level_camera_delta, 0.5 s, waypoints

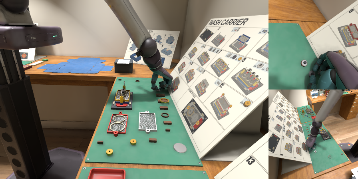R 129 302 694, -8 100 -4, 86 9 51, 4, tips 17 33 106, 18 60 108, 7 44 74, -10 40 66, -21 39 60. Base. Camera 1186, 1 39 92, 100 -3 0

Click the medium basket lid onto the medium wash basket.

R500500500500500500496t500502500i501491500m500500499r500500500l500500500 B500500500
